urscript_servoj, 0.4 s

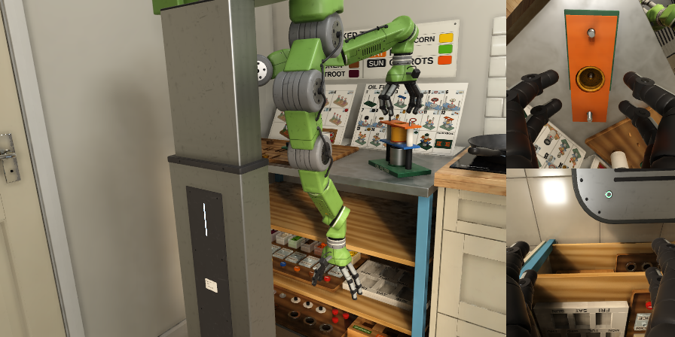R joints -8 -40 46 38 13 -51 -69, 211 -181 514, 0 0 -100, 0 100 0, 126, tips 18 -74 147, 18 74 147, -18 74 147, -18 -74 147. L joints -49 61 31 15 50 -135 61, 487 -270 1065, 1 0 -100, -78 62 0, 69, tips 19 43 147, 18 -43 147, -18 -42 147, -18 42 146. Torso joints 717. Base. Camera -861 -775 1247, 73 63 -25, 64 -76 -6
servoj([-0.1332, -0.6911, 0.7952, 0.6610, 0.2331, -0.8919, -1.2018]) # right
rq_move(0) # right
set_thumb([0.018, -0.074, 0.147]) # right
set_index([0.018, 0.074, 0.147]) # right
set_middle([-0.018, 0.074, 0.147]) # right
set_ring([-0.018, -0.074, 0.147]) # right
servoj([-0.8588, 1.0675, 0.5345, 0.2627, 0.8770, -2.3649, 1.0687]) # left
rq_move(115) # left
set_thumb([0.019, 0.043, 0.147]) # left
set_index([0.018, -0.043, 0.147]) # left
set_middle([-0.018, -0.042, 0.147]) # left
set_ring([-0.018, 0.042, 0.146]) # left
set_torso([0.717])
set_base([0.000, 0.000, 0.0000])

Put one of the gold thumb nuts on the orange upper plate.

rq_move(0) # left
set_thumb([0.019, 0.074, 0.147]) # left
set_index([0.018, -0.074, 0.147]) # left
set_middle([-0.018, -0.074, 0.147]) # left
set_ring([-0.018, 0.074, 0.147]) # left
